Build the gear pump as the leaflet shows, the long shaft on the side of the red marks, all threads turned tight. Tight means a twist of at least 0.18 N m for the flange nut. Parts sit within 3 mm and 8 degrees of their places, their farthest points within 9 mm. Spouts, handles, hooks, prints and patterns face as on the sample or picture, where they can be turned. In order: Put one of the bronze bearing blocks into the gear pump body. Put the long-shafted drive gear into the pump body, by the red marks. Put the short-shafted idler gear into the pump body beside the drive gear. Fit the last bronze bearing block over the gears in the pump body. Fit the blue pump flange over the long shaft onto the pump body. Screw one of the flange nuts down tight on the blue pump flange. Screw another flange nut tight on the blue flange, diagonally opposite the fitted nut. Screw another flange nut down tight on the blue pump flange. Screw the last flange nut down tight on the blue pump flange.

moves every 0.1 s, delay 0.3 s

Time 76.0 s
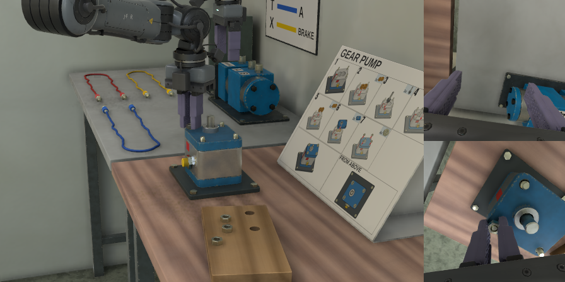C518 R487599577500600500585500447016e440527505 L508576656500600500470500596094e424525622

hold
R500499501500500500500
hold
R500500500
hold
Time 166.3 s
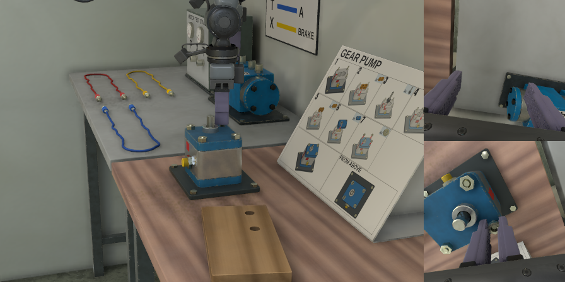C518 R504598582500600500502500600016e513477529 L508576656500600500470500596094e424525622

R500501500500555500500
R500501500500555500500
R500501500500555500500
R500501500500555500500
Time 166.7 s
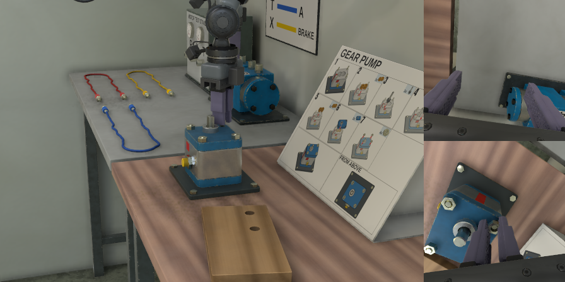C518 R504598582500600500563500578016e512482525 L508576656500600500470500596094e424525622

R500501500500555500500
R500501500500555500500
R500501500500554500500
R500501500500554500500
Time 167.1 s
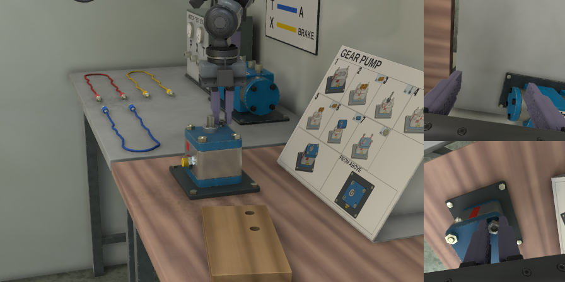C518 R504598582500600500600500505016e510490519 L508576656500600500470500596094e424525622

R500501500500554500500
R500501500500555500500
R500501500500555500500
R500501500500554500500
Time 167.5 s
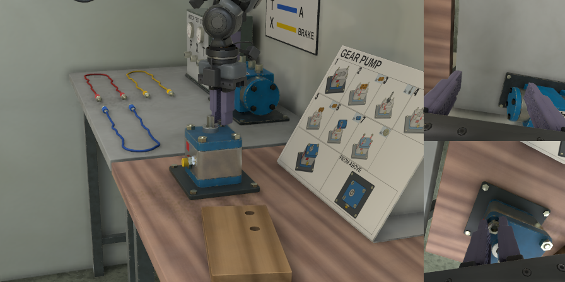C518 R504598582500600500571500429016e505497515 L508576656500600500470500596094e425525622

R500501500500554500500
R500501500500555500500
R500501500500555500500
R500501500500554500500
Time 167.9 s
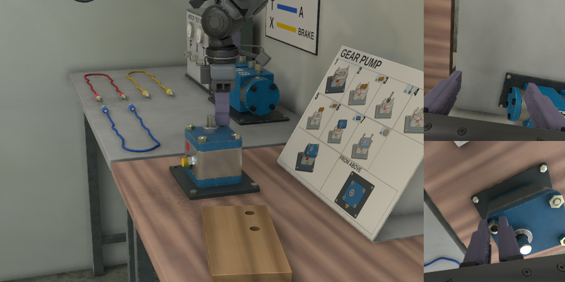C518 R504598582500600500495500400016e499504512 L508576656500600500470500596094e425525622

R500501500500554500500
R500501500500554500500
R500501500500554500500
R500501500500555500500
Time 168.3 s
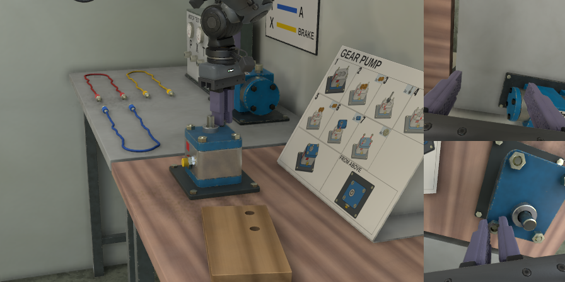C518 R504598582500600500422500437016e492510510 L508576656500600500470500596094e424525622

R500501500500555500500
R500501500500554500500
R500501500500554500500
R500501500500555500500
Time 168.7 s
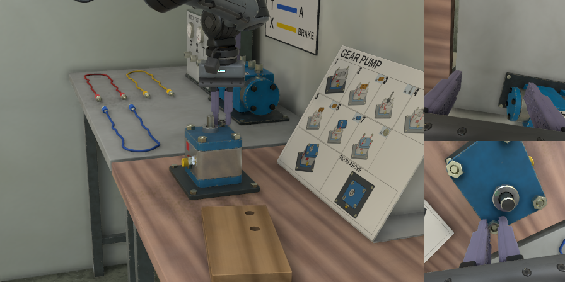C518 R504598582500600500401500516016e483516509 L508576656500600500470500596094e425525622

R500501500500555500500
R500501500500554500500
R500501500500554500500
R500501500500555500500
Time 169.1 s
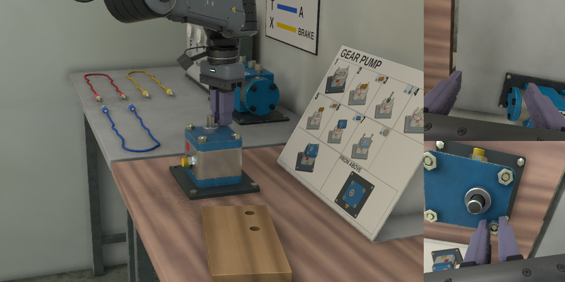C518 R504598582500600500446500584016e470522509 L508576656500600500470500596094e425525622

R500501500500555500500
R500501500500555500500
R500501500500554500500
R500501500500554500500
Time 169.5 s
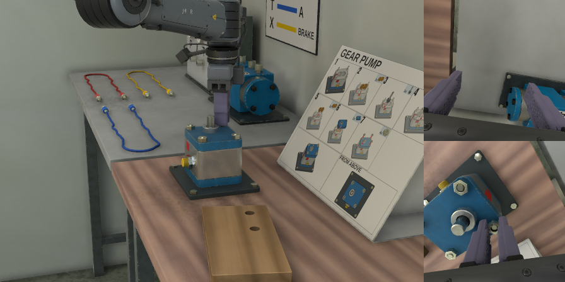C518 R504599582500600500526500597016e460525509 L508576656500600500470500596094e424525622

R500501500500555500500
R500501500500555500500
R500501500500554500500
R500501500500554500500
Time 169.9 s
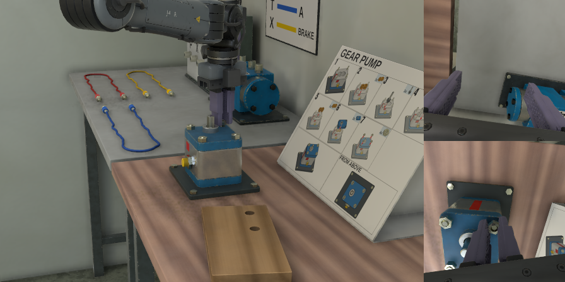C518 R504599582500600500589500545016e453526509 L508576656500600500470500596094e424525622

R500501500500551500510
R500501500500532500509
hold
hold
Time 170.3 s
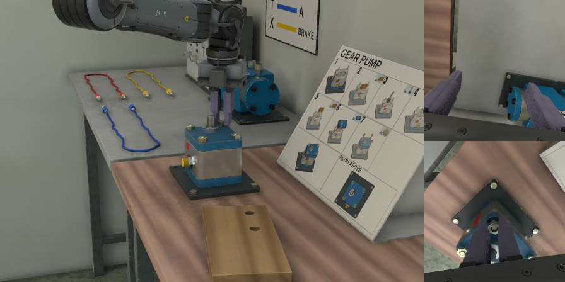C518 R504599582500600500594500465016e450526513 L508576656500600500470500596094e424525622

hold
hold
hold
R500500500500477500500
R500500500500454500500
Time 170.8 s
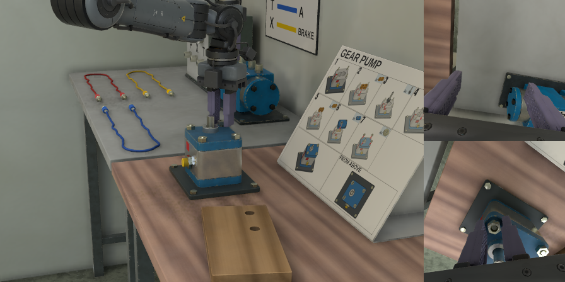C518 R504599582500600500586500448025e449525514 L508576656500600500470500596094e424525622

R501500499500446500500
R500499500500445500500
R500499500500446500500
R500500500501447500500
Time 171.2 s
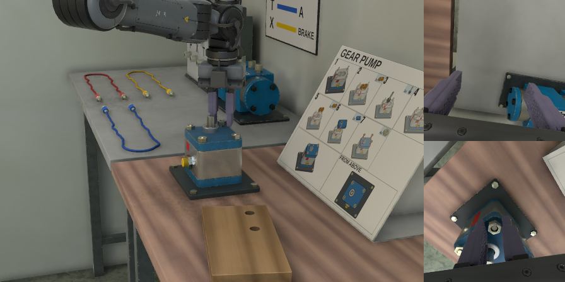C518 R504599582500600500600500491025e450526513 L508576656500600500470500596094e424525622

R500500500501446500500
R500500500500446500500
R500499501500446500500e515497499
R500499501500446501500
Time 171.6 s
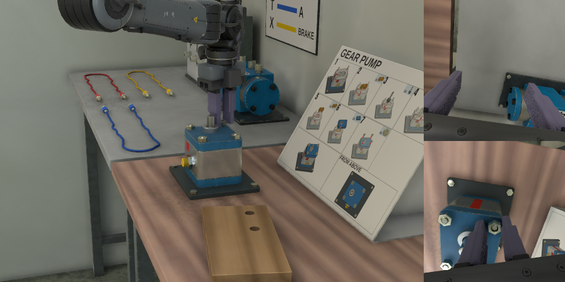C518 R504599582500600500573500568025e453526509 L508576656500600500470500596094e424525622

R501500499500446501500
R500500500500446500500
R500500500500446500500
R500500500499446500500e525493503
